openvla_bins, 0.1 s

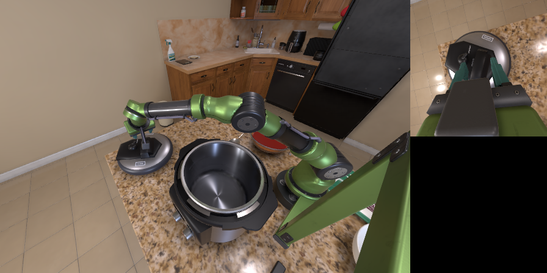R -275 -18 598, -35 26 90, 81 -40 42, 54. Camera 553, 0 -74 -68

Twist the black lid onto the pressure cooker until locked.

125 133 138 128 129 129 146
